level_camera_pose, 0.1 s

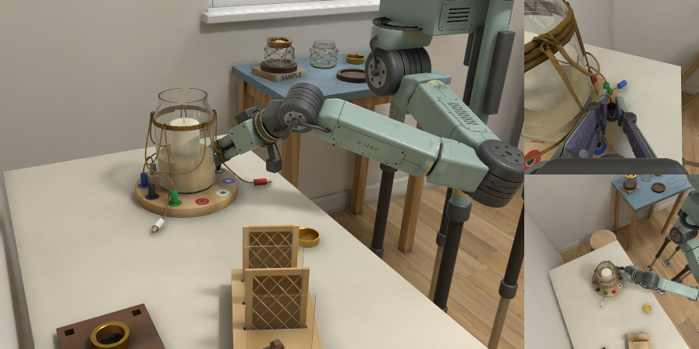R -80 460 1032, -63 59 50, 63 2 78, 12. Base. Camera 522, 1 44 90, 100 -2 0
R480615508437559550563502578012 B500500500

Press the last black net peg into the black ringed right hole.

R480616508436559550563502578007
